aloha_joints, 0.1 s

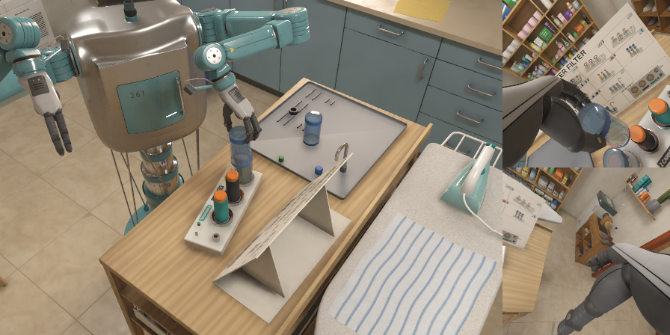R joints 107 52 -51 108 81 -112 49, 442 -273 443, 0 0 -100, 100 0 0, 96, tips 15 -12 123, 21 106 124, 4 106 125. L joints 114 36 -93 120 73 -103 107, 455 159 282, 0 0 -100, -88 -47 0, 50, tips 15 -13 124, 24 -78 125, 6 -78 125. Torso joints 363. Base. Camera 1342 -221 1142, -63 29 -72, 43 90 0
[1.996, 0.632, -1.614, 2.095, 1.275, -1.797, 1.875, 0.52, 0.015, -0.013, 0.124, 0.024, -0.078, 0.125, 0.006, -0.078, 0.125, 1.866, 0.913, -0.891, 1.890, 1.410, -1.954, 0.853, 1.00, 0.015, -0.012, 0.123, 0.021, 0.106, 0.124, 0.004, 0.106, 0.125, 0.363, 0.000, 0.000, 0.000]

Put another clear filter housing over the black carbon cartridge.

[1.946, 0.560, -1.634, 2.076, 1.221, -1.763, 1.914, 0.37, 0.016, -0.038, 0.120, 0.023, -0.065, 0.123, 0.006, -0.066, 0.122, 1.865, 0.911, -0.891, 1.891, 1.410, -1.954, 0.857, 1.00, 0.015, -0.012, 0.123, 0.021, 0.106, 0.124, 0.004, 0.106, 0.125, 0.364, 0.000, 0.000, 0.000]
